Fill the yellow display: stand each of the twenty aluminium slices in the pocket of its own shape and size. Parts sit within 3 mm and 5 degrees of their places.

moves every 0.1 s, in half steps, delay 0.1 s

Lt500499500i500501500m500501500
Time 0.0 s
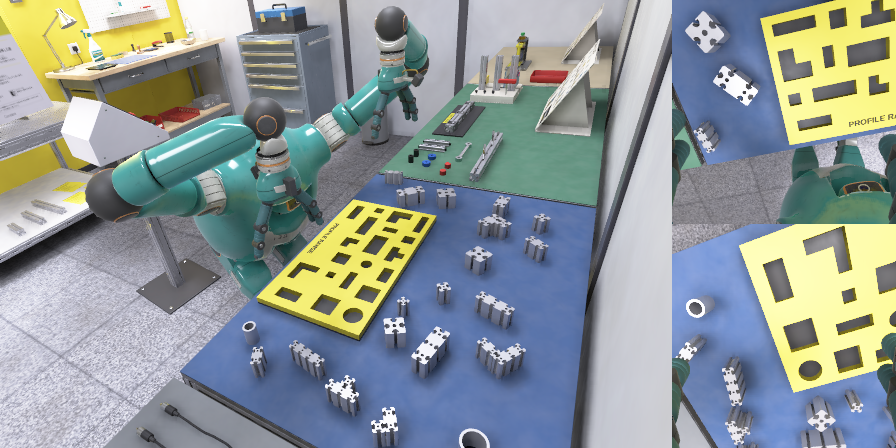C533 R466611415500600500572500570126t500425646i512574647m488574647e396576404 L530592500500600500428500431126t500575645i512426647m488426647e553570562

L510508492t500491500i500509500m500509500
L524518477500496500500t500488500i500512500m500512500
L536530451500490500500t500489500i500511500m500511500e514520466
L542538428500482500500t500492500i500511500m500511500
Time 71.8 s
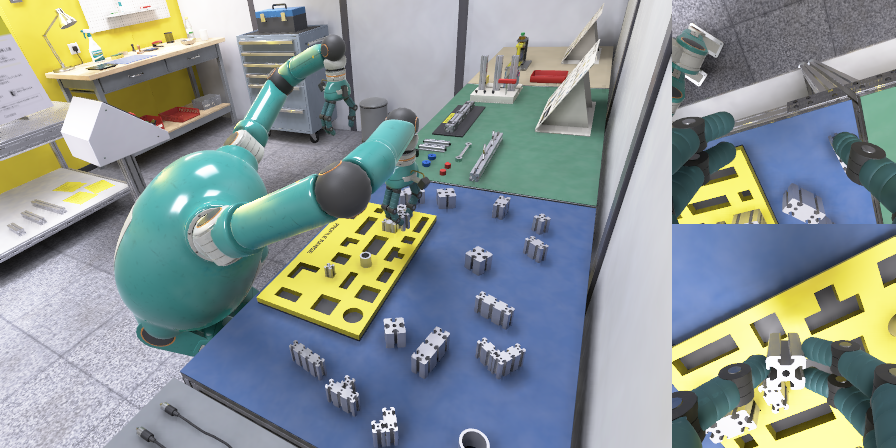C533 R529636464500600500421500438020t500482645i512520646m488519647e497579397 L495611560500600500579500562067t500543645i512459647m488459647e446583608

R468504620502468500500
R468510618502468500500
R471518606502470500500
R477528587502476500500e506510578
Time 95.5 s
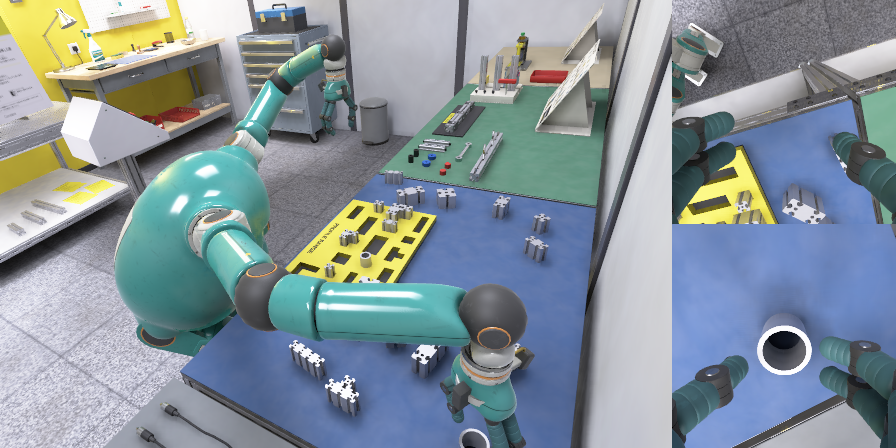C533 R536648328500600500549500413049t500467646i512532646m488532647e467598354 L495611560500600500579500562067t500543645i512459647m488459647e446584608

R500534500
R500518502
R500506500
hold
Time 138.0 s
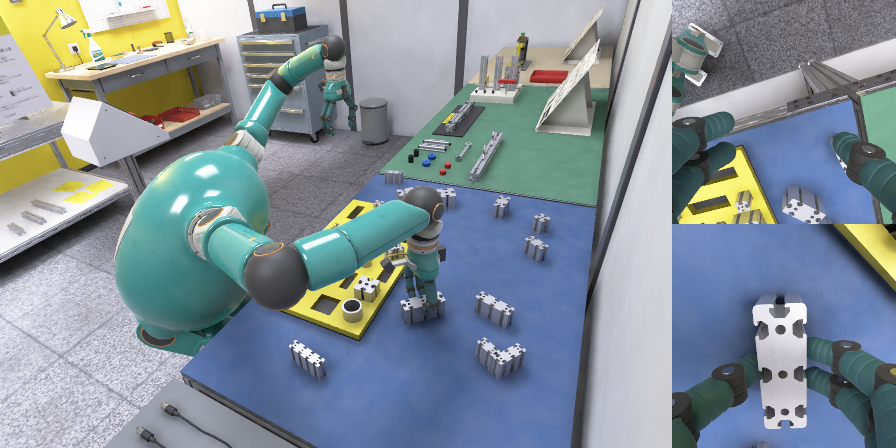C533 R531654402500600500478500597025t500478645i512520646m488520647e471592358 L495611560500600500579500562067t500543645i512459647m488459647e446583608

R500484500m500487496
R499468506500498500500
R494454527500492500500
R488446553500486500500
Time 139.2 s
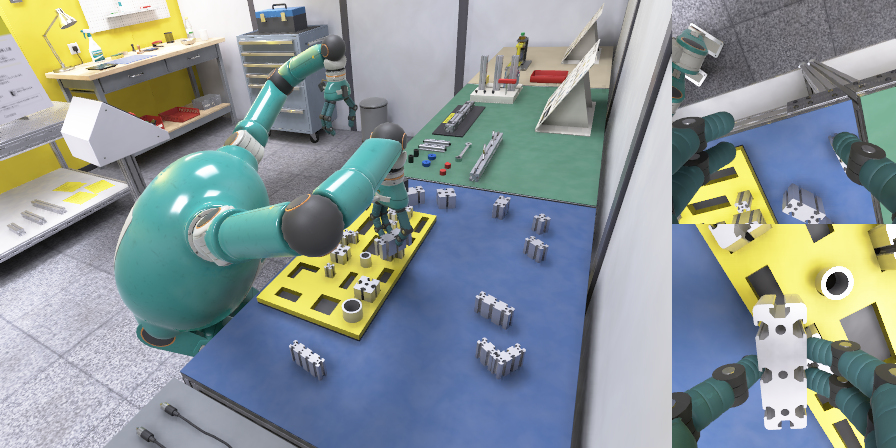C533 R519635445500600500440501580025t500478645i512520646m488520647e488580380 L495611560500600500579500562067t500543645i512459647m488459647e446583608

R470496612502468500500e538476581
R468500610502468500500e535478586
R468506610502470500500e534486590
R471516606502472500500e532496592
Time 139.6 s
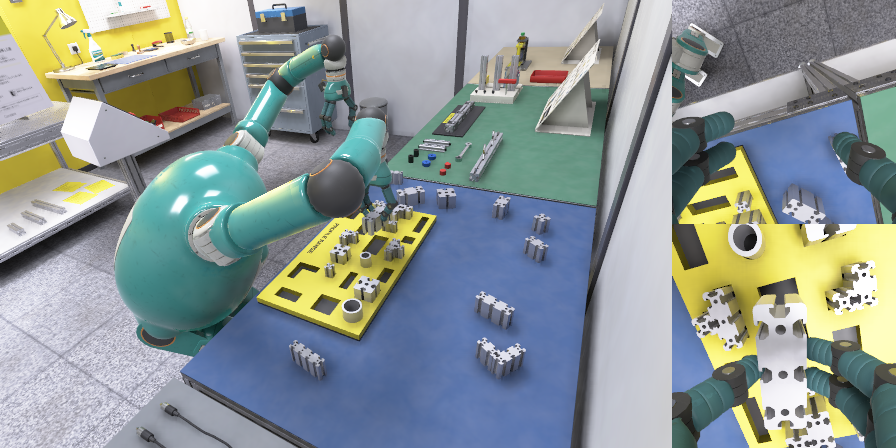C533 R513635466500600499424501565025t500478645i512520646m488520647e495577394 L495611560500600500579500562067t500543645i512459647m488459647e446583608

R477534581502476500500e526508572
R486546552502484500500e522518548
R493544523e513516522
R499532506
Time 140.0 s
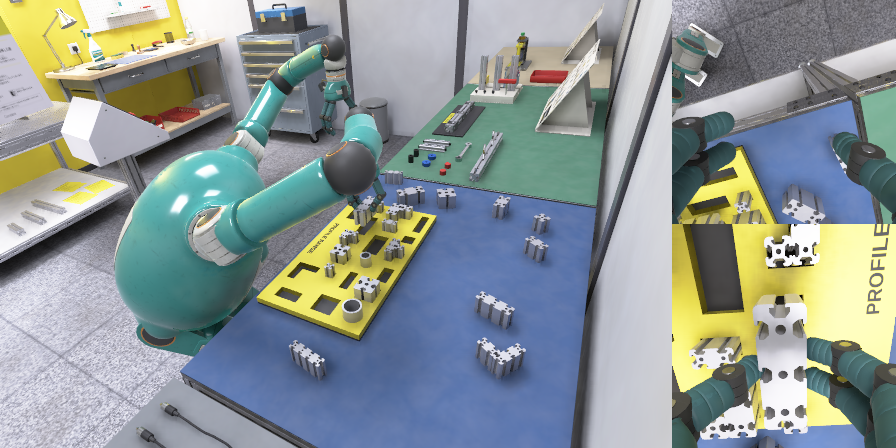C533 R507643485500600499414500551025t500478645i512520646m488520647e501579411 L495611560500600500579500562067t500543645i512459647m488459647e446583608

R500516500
hold
hold
hold
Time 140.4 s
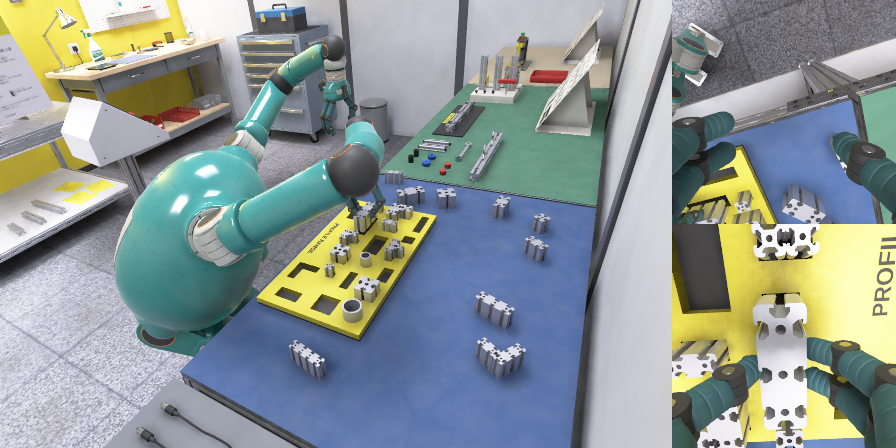C533 R507646485500600500414500551025t500478645i512520646m488520647e502579411 L495611560500600500579500562067t500543645i512459647m488459647e446583608

R500502500
R500506502500498500500
R500510502
R500512502
R500510500
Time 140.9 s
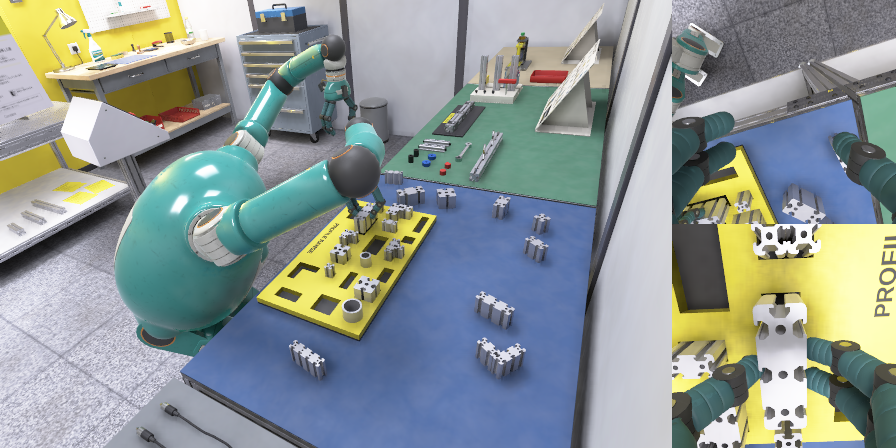C533 R507648485500600500414500550025t500478645i512520646m488520647e502580411 L495611560500600500579500562067t500543645i512459647m488459647e446583608

R500510500
R500510500
R498510500
R498510500
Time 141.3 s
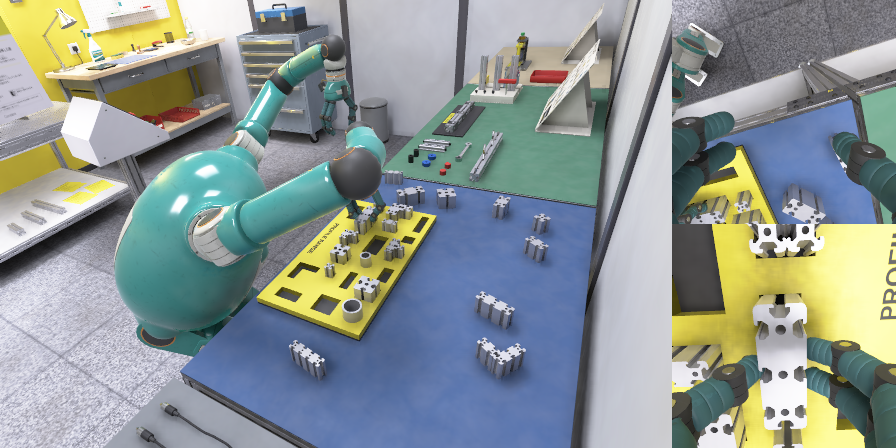C533 R507650485500600500414500550025t500478645i512520646m488520647e503581411 L495611560500600500579500562067t500543645i512459647m488459647e446584608

R500512500
R500508500
hold
R500502500
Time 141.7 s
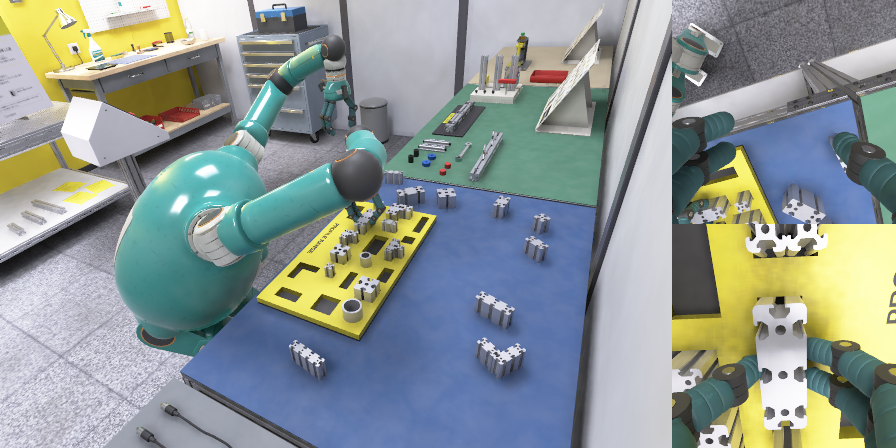C533 R507652485500600500414500550025t500478645i512520646m488520647e503582411 L495611560500600500579500562067t500543645i512459647m488459647e446583608

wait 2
Rt500508498i500494498m500494498
R500500500t500499500i500499500m500499500
R500498500t500498500i500501500m500501500
R500496500t500498500i500503500m500503500
R500486500t500497500i500504500m500504500
R502472499t500497500i500504500m500504500
R506450491500496500500t500498500i500503500m500504500
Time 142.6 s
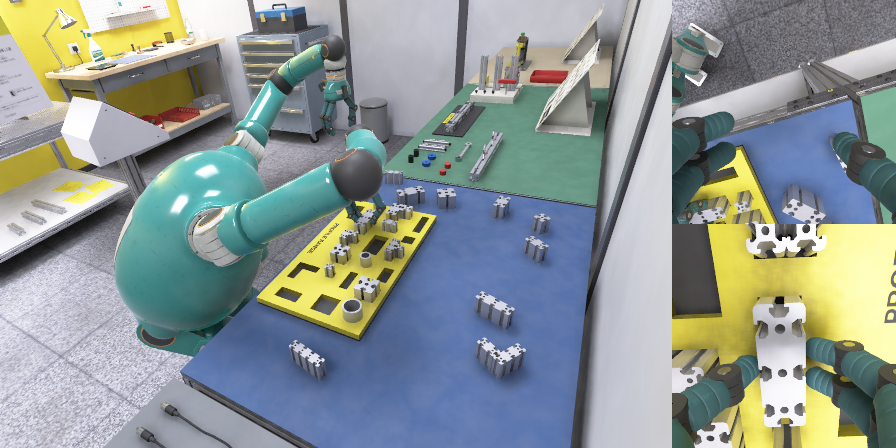C533 R507651485500600500414500550031t500475646i512523647m488523647e503582411 L495611560500600500579500562067t500543645i512459647m488459647e446584608

R516436477500490500500i500502500
R536444445500480500500
R557462415498468500500
R567474399498462500500e479512423
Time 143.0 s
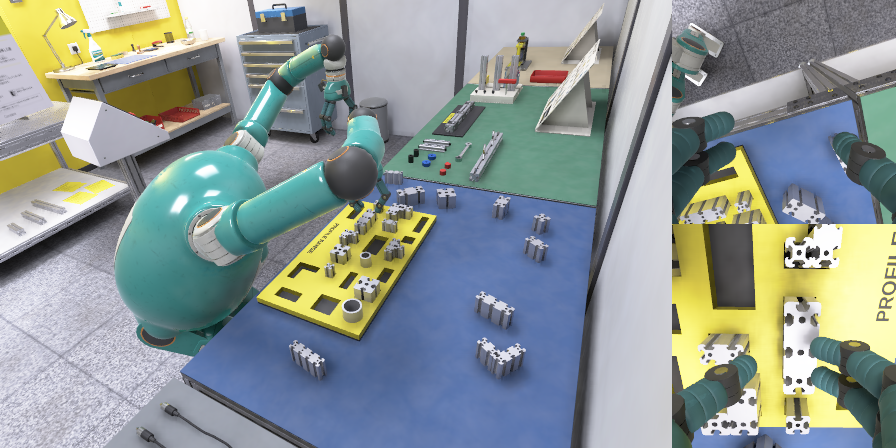C533 R511639480500600500410500543036t500473646i512526647m488526647e500579405 L495611560500600500579500562067t500543645i512459647m488459647e446583608

R567482399500460500500e478514429
R567488399500458498500
R567492397499458498500
R567494397498460500500
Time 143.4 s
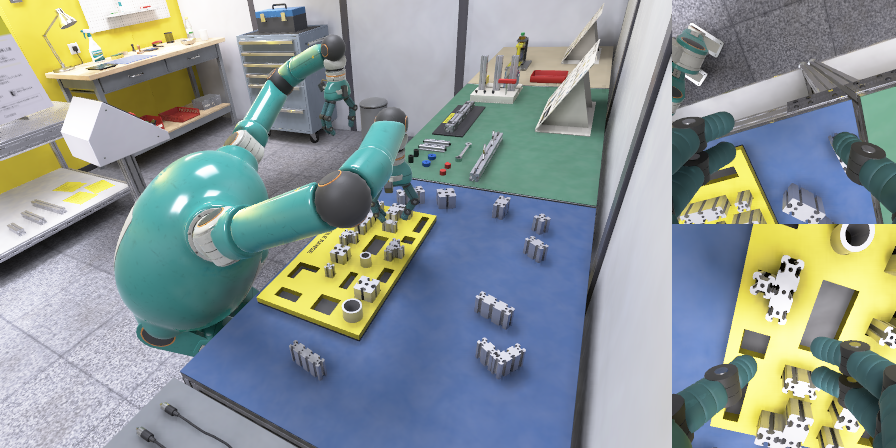C533 R526635458500600501401500515037t500473646i512526647m488527647e496583389 L495611560500600500579500562067t500543645i512459647m488459647e446583608

R567496397498460500500
R567498397499458498500
R567500399499458498500e488512474
R567504397498458500500e490512481
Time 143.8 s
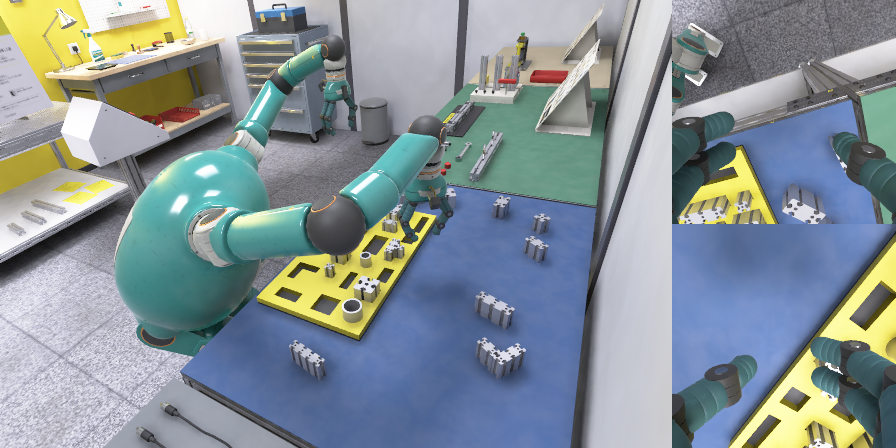C533 R541634436500600501401500484037t500473646i512526647m488527647e492588379 L495611560500600500579500562067t500543645i512459647m488459647e446583608

R567506397498458500500e496514489
R567510397499458498500
R565514398499460498500
R558522409498464500500
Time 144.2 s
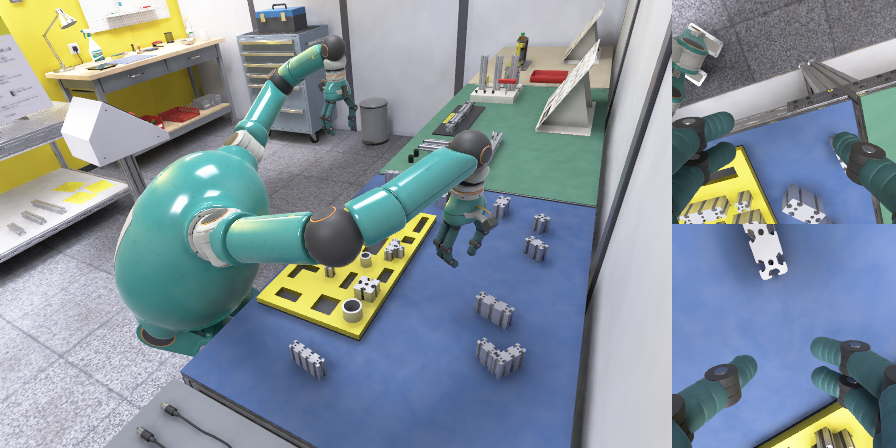C533 R557635410500600501412500452037t500473646i512526647m488527647e492592377 L495611560500600500579500562067t500543645i512459647m488459647e446584608

R551530424498468500500
R533538454499480498500
R514538483499492498500
R503524497
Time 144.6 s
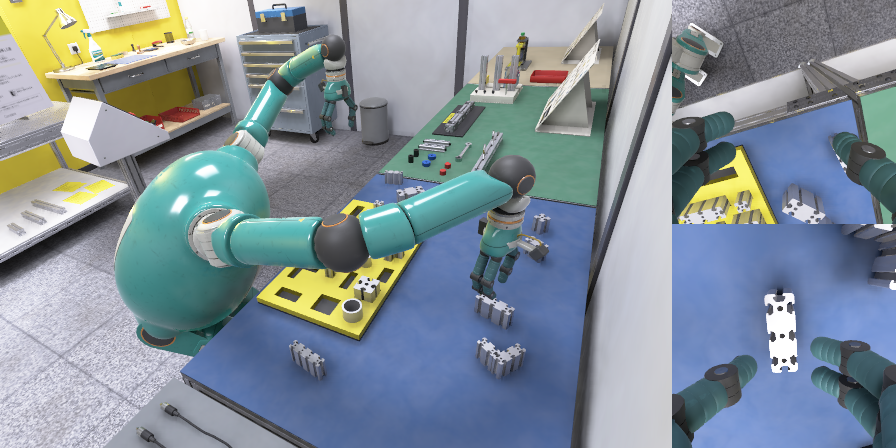C533 R566641397500600501423500437037t500473646i512526647m488527647e495596379 L495611560500600500579500562067t500543645i512459647m488459647e446584608

hold
hold
hold
hold
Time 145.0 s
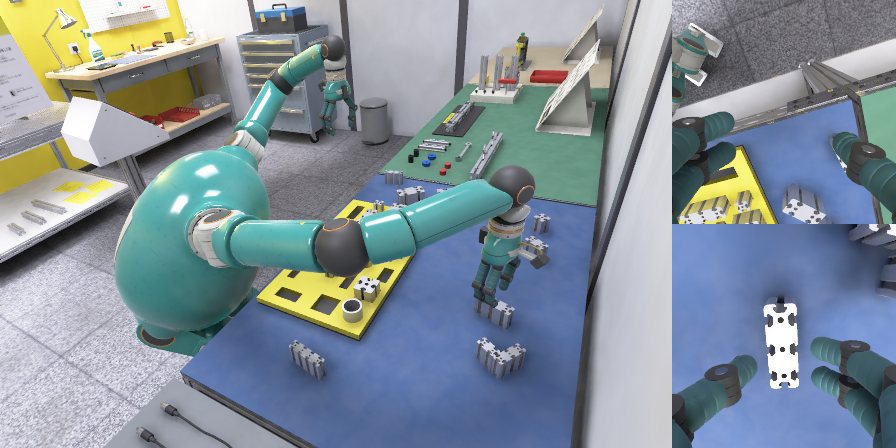C533 R566644397500600500423500436037t500473646i512526647m488527647e495597378 L495611560500600500579500562067t500543645i512459647m488459647e446584608

R500520500
R500540500
R500544500
R500536500
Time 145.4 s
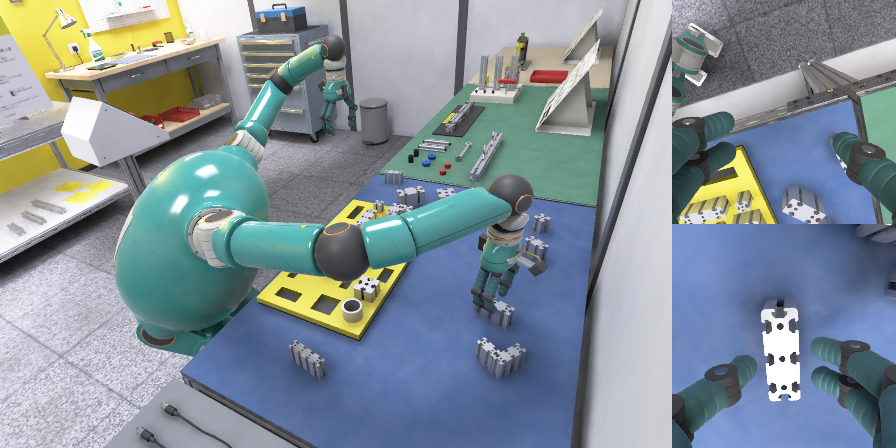C533 R566650397500600500423500436037t500473646i512526647m488527647e494599377 L495611560500600500579500562067t500543645i512459647m488459647e446584608

R498520500
hold
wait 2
Rt500509500i500492500m500491500
Rt500502500i500499500m500498500
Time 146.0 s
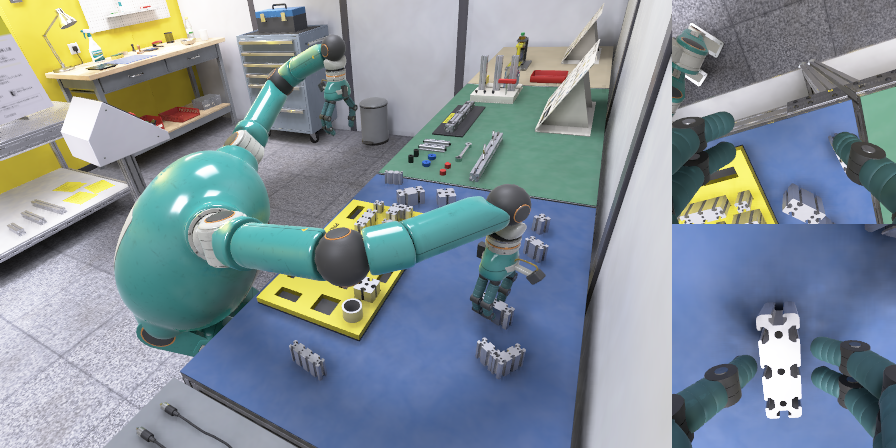C533 R566653397500600500423500436037t500473646i512526647m488527647e494600376 L495611560500600500579500562067t500543645i512459647m488459647e446584608

Rt500507498i500495499m500494499
Rt500506500i500495500m500494500
Rt500505500i500495500m500495500
Rt500498500i500496500m500499500
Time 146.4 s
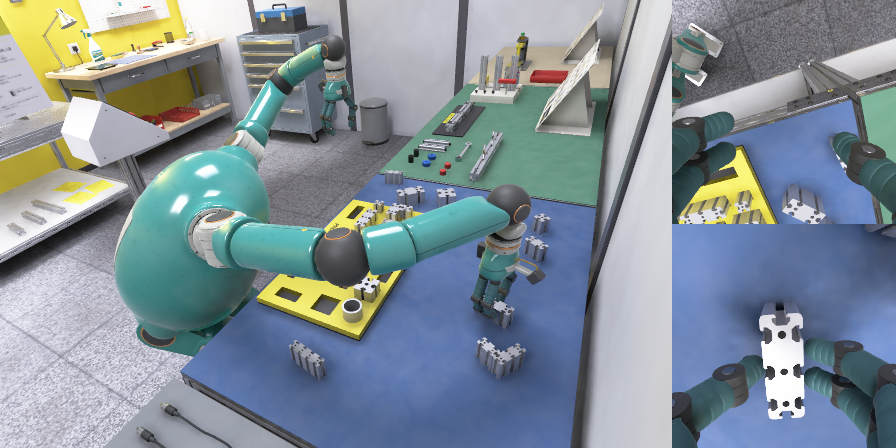C533 R566653397500600500423500436024t500480645i512521646m488520647e494600376 L495611560500600500579500562067t500543645i512459647m488459647e446584608

Rt500504498i500498499m500497498
Rt500511496i500494498m500493497
Rt500517494i500491497m500489497
Ri500490497m500489497
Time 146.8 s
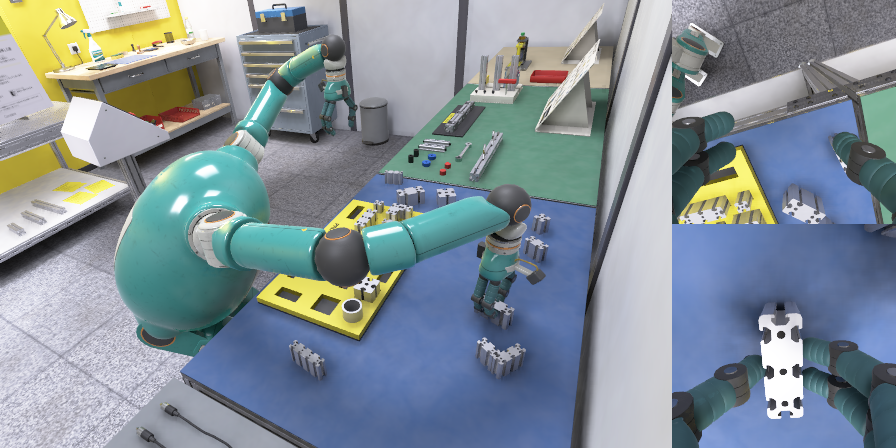C533 R566653397500600500423500436021t500481645i512519646m488518646e494600376 L495611560500600500579500562067t500543645i512459647m488459647e446584608

R500492502i500489496m500488496
R500476502500498500500
R492458517500490500500
R476448542500478500500e490472500
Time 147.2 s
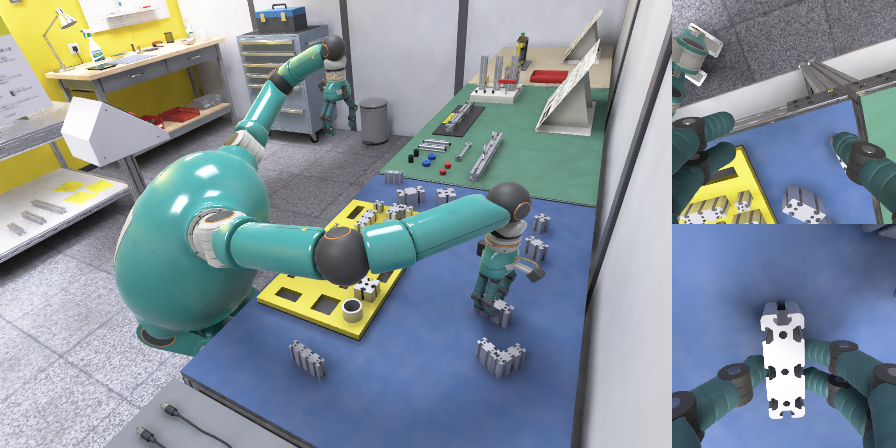C533 R566650397500600500424500435020t500482645i512519646m488518646e494598377 L495611560500600500579500562067t500543645i512459647m488459647e446584608

R459448568500466500500e488470497
R446454590500456500500e490476498
R441464603500448500500e495482503
R437472609501446502500e500482510
